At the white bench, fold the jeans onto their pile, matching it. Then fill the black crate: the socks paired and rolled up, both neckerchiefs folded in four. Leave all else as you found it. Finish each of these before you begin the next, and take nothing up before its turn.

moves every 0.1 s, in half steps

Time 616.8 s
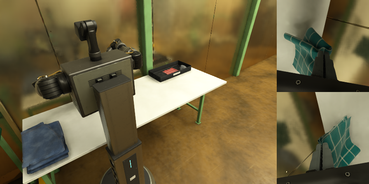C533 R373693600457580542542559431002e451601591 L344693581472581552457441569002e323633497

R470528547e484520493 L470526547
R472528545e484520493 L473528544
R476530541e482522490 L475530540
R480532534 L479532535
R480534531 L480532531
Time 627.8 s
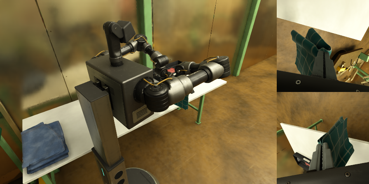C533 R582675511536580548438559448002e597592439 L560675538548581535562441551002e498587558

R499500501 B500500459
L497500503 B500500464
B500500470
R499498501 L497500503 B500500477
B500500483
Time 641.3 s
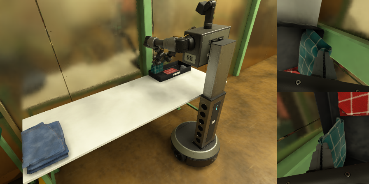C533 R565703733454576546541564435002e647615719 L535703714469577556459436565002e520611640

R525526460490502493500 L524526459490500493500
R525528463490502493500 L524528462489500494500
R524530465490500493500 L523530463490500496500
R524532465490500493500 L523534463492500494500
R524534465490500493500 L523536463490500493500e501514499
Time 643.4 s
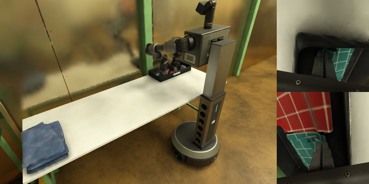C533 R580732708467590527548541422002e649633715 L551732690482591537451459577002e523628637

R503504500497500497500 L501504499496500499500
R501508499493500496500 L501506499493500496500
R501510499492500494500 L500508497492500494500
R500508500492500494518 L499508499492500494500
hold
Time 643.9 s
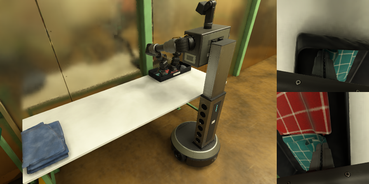C533 R580734708470593521550534420005e648633715 L551734690485594531450465579002e523628638

hold
hold
R501496499
R503480494501500499500
R504464493503502497500e490470507
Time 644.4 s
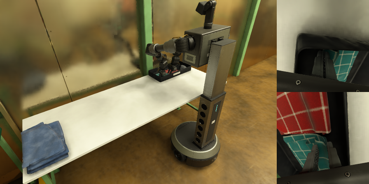C533 R581733708471593522550534420020e648632715 L551734690485594531450466580002e523629638

R503458494503502494500e484466504 L500500500
R500464497503502494496
R493472504
R486480517503500500492
R475484531503500503500
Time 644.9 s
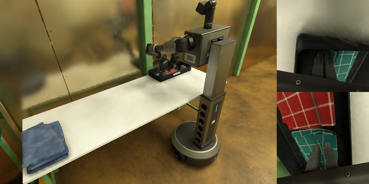C533 R579724709473593524550535421012e646626716 L551734690485594531450466580002e523629638

R466488542503500503497
R460490545503500503500
R460494542
R465500538
R468506535
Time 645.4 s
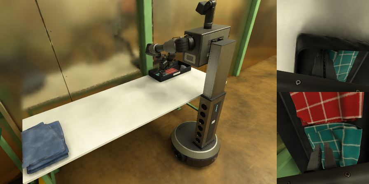C533 R570723720472592526549537421008e642625714 L551734690485594531450466580002e523629638

R468514530e472506480
R469522528501500501492
R469528526
R473532524 L500500500
R480522514
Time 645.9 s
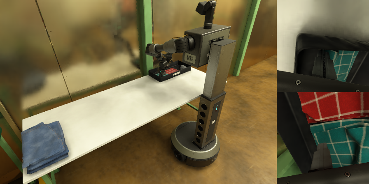C533 R562729727471592526549537421000e634630708 L551734690485594531450466580002e523629638

hold
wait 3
R500500500
hold
hold
hold
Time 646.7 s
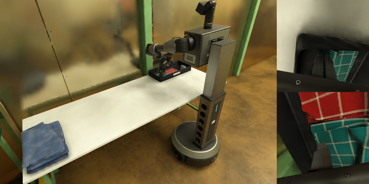C533 R562730727471592526549538421000e633631706 L551734690485594531450466580002e523629638

R489512497497500497500
R476524496494500494500
R470528493492500494500
R479524493493500496500
R487520496
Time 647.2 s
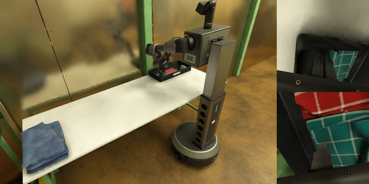C533 R557735726474594521550532420000e625636696 L551734690485594531450466580002e523629638

R496516499499500499500
R497514500
R497516497
R497514500
R499510499
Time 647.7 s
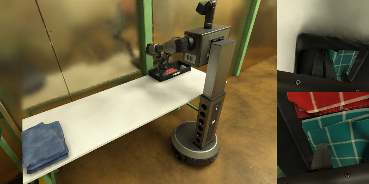C533 R556739726475595520550531419000e621640689 L551734690485594531450466580002e523629638

R500506500
hold
hold
hold
hold
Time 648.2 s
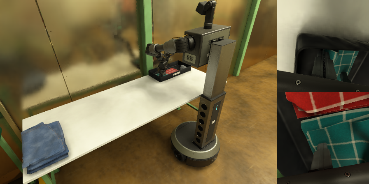C533 R556739726475595521550531419000e620641687 L551734690485594531450466580002e523629638

R500502500501500501500
R500506500503500503500
hold
hold
R501506504
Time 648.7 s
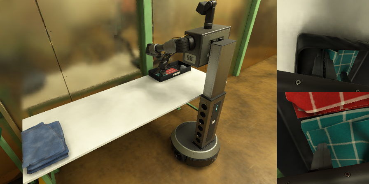C533 R556740726474594522550533420000e622641689 L551734690485594531450465580002e523629638

R504506507
R506506511503500500500
R509506514
R509506514501500501500
R509506514501500501500
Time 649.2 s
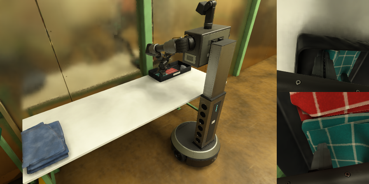C533 R557739728473594523550534420000e623641690 L551734689485594531450465579002e523629638

R507506513
R507506513501500501500
R507506513
R507506513503500500500
R506506508
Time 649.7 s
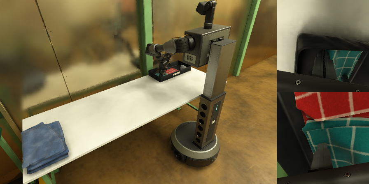C533 R558739731472593525550536421000e624641692 L551734689485594531450465579002e523629638

hold
hold
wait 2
R503504500 L500500500500500500518
R501502501
L501490499
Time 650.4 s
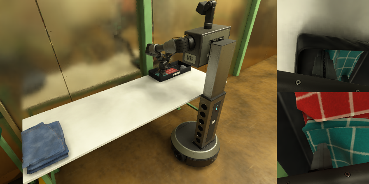C533 R558739731472593525550536421000e625641693 L551734689485594531450465579008e523629638

L503480494
L506470492
L508466489
L507458490
L506452489501500501500e493464504
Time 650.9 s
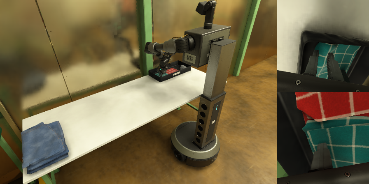C533 R558739731473593525550536421000e624641692 L552726687485594532450465579020e521624637

L508446489503500503500e492458506
L508442489504500504500e494460506
L506460492e494474503
hold
hold
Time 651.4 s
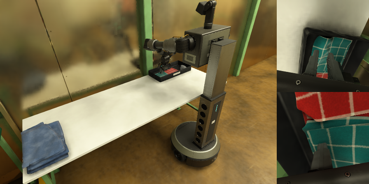C533 R558739731473593525550536421000e624641692 L554716685483593534451462578020e519616638

hold
hold
R497502497
R494502494
R493502493
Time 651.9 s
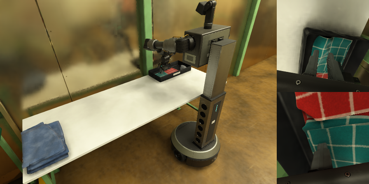C533 R558739731473593525550536421000e624641692 L554716685483593534451462579020e519616638

R493502493
R490502493
R490502493
R492502492
R493502493
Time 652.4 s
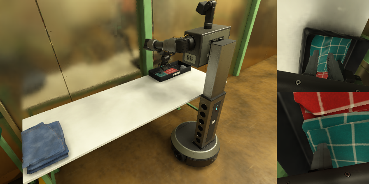C533 R555739729473593525550536421000e621642688 L554716685483593534451463579020e519616638

R496494496
R499486496501500501500
R501476499
R506470497503500503510
R510466496503500503507
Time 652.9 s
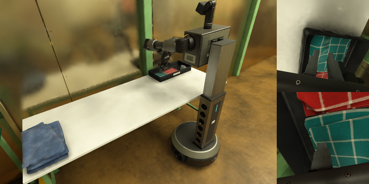C533 R555735728472592526549537422000e625638695 L553716685483593534451463579020e519616638

R516462493503500503510
R525458489503500503500e538460555
R538454484503500503510e545456559
R551450483503500503500
R559446480503500503505
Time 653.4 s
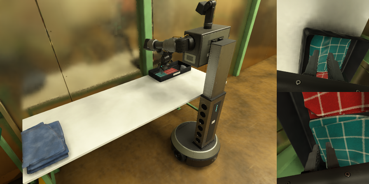C533 R563724725469591529548541423015e636627710 L553716685483593534451463579020e519616638

R569440479504500501500
R568442477504500501500
R544462484
R517486494
R501500499
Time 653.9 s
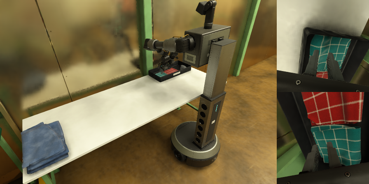C533 R575713721468589532548544424020e648620719 L554716685483593534451462579020e519616638

hold
hold
hold
R516484490501500501507 L501484493504500501507
R530470482501498504514 L500468486506502503514
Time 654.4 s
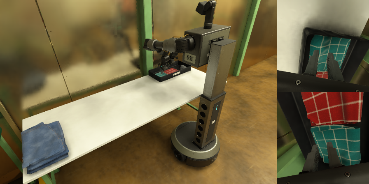C533 R576712720468589532548544424022e648619719 L553715685483592534451462578020e519616638

R538464479503498506500e531472520 L499460479508502503500
R542466477503500506507 L499460476508500503514
R547466476504500504500 L496462473507500504500
R551468477504498504506 L493466470506500503506
R555470479503498506500 L491466466507500501500
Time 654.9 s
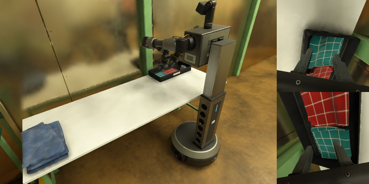C533 R587703714463586534546549426047e657614724 L553705678481589541453455576047e515610636

R558472479501498504506 L493468465508502503506
R562470477503498506500 L493468459510504501500
R568472477503498506506 L490470456511504500506e477478477
R575474479503498506500 L483470449511504500500e467480470
R581476481503498506505 L482472445510504499506
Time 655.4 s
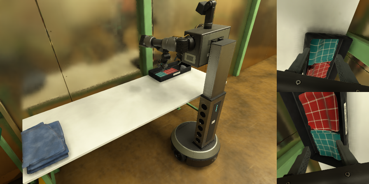C533 R602697709459584535545553428059e669610728 L550698669481586548455449573059e509605630

R586476481506498506500 L480472441510504499500
R592476481504498507506e568488508 L479474436511504500505
R596478483503498506500e585496508 L476476431511504500500
R595480484503498506500e602508503 L476478431510504499500
R562486489 L484486453506502500500
